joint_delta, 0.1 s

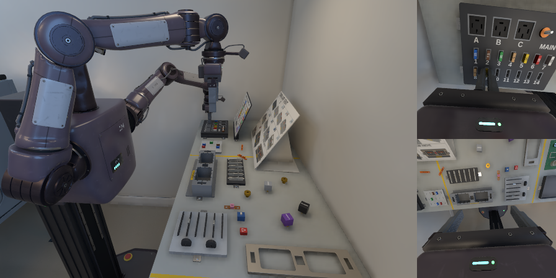R joints 166 -13 -139 70 -21 91 -159, 436 78 355, 0 0 -100, 0 -100 0, 110. L joints -34 123 -17 55 -55 52 78, 363 727 48, 0 1 -100, 1 -100 -1, 4. Torso joints 623. Base. Camera 481 -571 536, -9 90 -43, 100 9 -2

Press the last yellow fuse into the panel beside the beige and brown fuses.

R502502500501500501500500 L513501496509494494498510
